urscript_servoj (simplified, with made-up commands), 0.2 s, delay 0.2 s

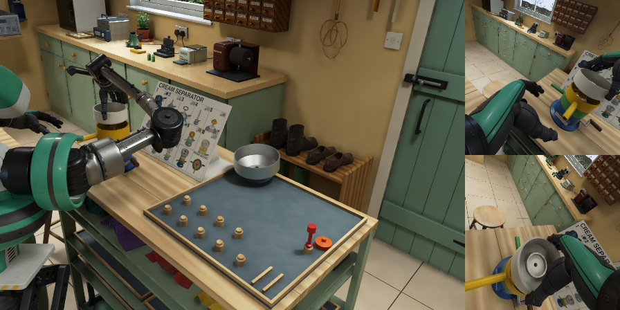R joints 111 53 -74 105 71 -91 54, 559 -199 221, -1 0 -100, 100 -10 -1, 96, tips 16 -17 120, 21 115 119, 5 111 122, -12 109 120, -28 107 101. L joints 56 39 -38 129 47 -67 91, 494 -13 172, 7 -81 -58, -100 -10 1, 86, tips 15 4 124, 24 -97 125, 6 -97 126, -10 -41 66, -22 -39 60. Torso joints 195. Base. Camera -787 -567 738, 89 -6 -45, -4 -100 5
right: servoj([1.9319, 0.9202, -1.2906, 1.8267, 1.2425, -1.5924, 0.9460])
right: rq_move(0)
right: set_thumb([0.016, -0.017, 0.120])
right: set_index([0.021, 0.115, 0.119])
right: set_middle([0.005, 0.111, 0.122])
right: set_ring([-0.012, 0.109, 0.120])
right: set_little([-0.028, 0.107, 0.101])
left: servoj([0.9751, 0.6869, -0.6708, 2.2542, 0.8160, -1.1654, 1.5941])
left: rq_move(26)
left: set_thumb([0.015, 0.004, 0.124])
left: set_index([0.024, -0.097, 0.125])
left: set_middle([0.006, -0.097, 0.126])
left: set_ring([-0.010, -0.041, 0.066])
left: set_little([-0.022, -0.039, 0.060])
set_torso([0.195])
set_base([0.000, 0.000, 0.0000])

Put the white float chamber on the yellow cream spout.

right: servoj([1.9200, 0.9380, -1.2946, 1.8535, 1.2260, -1.5827, 0.9527])
right: set_thumb([0.015, -0.009, 0.122])
right: set_index([0.020, 0.101, 0.124])
right: set_middle([0.004, 0.106, 0.123])
right: set_little([-0.028, 0.107, 0.100])
left: servoj([0.9759, 0.6864, -0.6711, 2.2544, 0.8155, -1.1661, 1.5947])
left: set_thumb([0.015, 0.005, 0.124])
left: set_middle([0.006, -0.098, 0.126])
left: set_little([-0.021, -0.039, 0.060])
set_base([0.000, 0.000, 0.0002])
